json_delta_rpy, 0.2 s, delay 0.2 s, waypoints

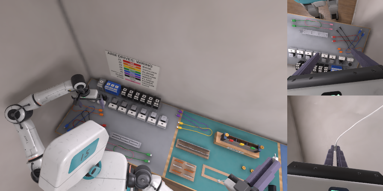R 92 -674 704, 67 -71 21, 58 32 -75, 11. L 430 96 371, 0 0 -100, 0 100 0, 128. Base. Camera -6 -224 1274, 51 0 -86, 5 -100 3

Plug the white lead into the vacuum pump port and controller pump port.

{"right": {"position": {"x": 10.6, "y": 13.6, "z": 0.0}, "rotation": {"roll": 0.5, "pitch": 0.5, "yaw": 0.1}, "grip": 0.00}, "left": {"position": {"x": -0.1, "y": -8.2, "z": -6.5}, "rotation": {"roll": -1.6, "pitch": -1.6, "yaw": 4.0}, "grip": 0.69}, "base": {"forward": 0.0, "left": -0.1, "turn_left": 0.0}}
